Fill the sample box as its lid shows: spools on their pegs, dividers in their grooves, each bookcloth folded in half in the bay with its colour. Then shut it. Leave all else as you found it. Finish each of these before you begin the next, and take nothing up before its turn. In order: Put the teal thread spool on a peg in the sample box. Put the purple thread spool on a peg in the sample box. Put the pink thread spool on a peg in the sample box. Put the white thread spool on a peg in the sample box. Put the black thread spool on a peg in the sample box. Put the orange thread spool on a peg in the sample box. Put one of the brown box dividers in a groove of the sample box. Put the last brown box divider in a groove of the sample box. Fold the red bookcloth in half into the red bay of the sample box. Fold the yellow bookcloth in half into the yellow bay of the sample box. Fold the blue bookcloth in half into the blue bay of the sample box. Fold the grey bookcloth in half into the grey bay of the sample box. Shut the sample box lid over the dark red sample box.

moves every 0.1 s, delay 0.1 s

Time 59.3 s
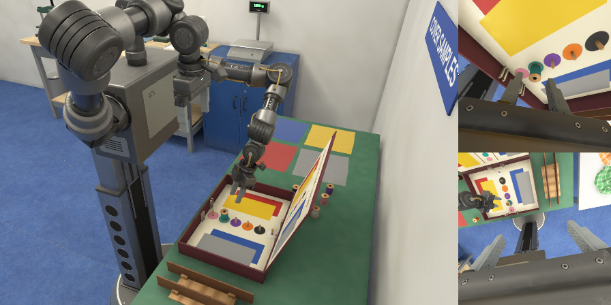C534 R481601437500600500463500407110e442537387 L510714490469594485541499409042e550613546

L528498516499482501500
L529499516499482500500
L529500516499482500500
L529500516499483500500
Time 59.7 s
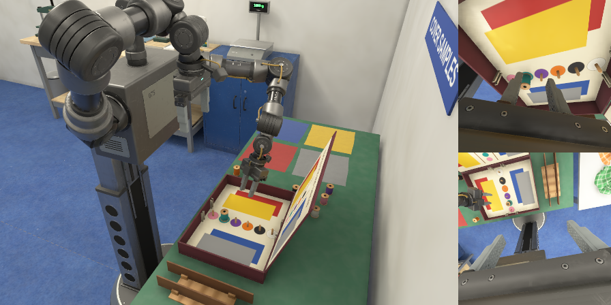C534 R481601437500600500463500407110e442537387 L521713496474594477562498422042e552613561

L528500515499483500500e499498529
L529499515499483500500
L529499515499482500500
L529500516499482501500
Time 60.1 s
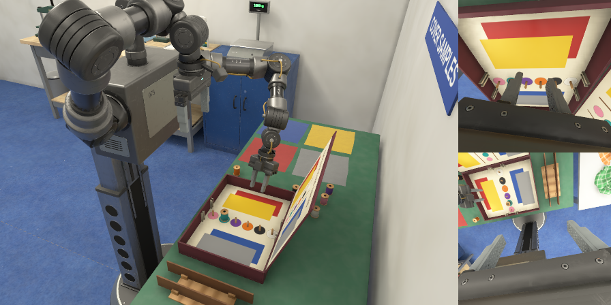C534 R481601437500600500463500407110e442536387 L533713503480593470579497439042e551613573

L529500516499483500500
L530500516499483500500
L530499516500482500500
L529499517500482500500
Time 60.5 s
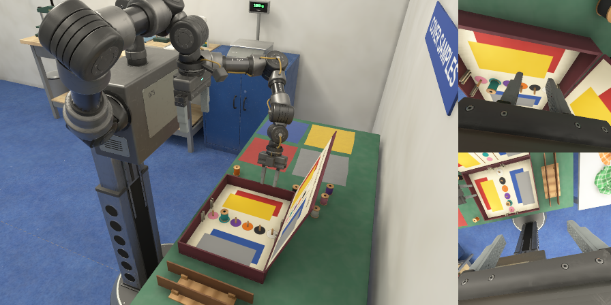C534 R481601437500600500463500407110e442536387 L545713509487593464592497460042e550614584

L529500517499482500500
L529500516499483500500e495498518
L530500516499483500500
L530499516499483500500
